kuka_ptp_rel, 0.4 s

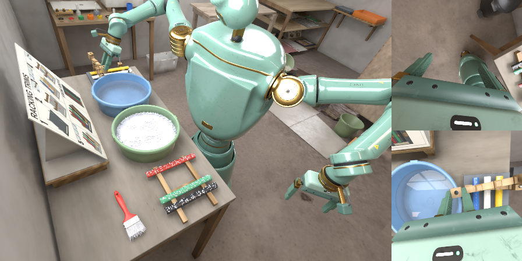R joints 86 135 -90 126 -104 57 -13, 259 -574 927, 43 -8 -90, -19 -98 0, 23. L joints 41 120 -47 130 124 -76 59, 300 471 936, 1 0 -100, 34 -94 0, 110. Torso joints 256. Base. Camera 817 303 1520, -62 -34 -70, -59 79 15

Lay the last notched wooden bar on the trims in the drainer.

R: PTP_REL {A1 -0.08, A2 0.70, A3 -0.03, A4 0.77, A5 -0.02, A6 -0.18, A7 0.14}
R: GRIP(0.0)
L: PTP_REL {A1 0.12, A2 0.10, A3 -0.16, A4 0.01, A5 0.02, A6 0.09, A7 -0.16}
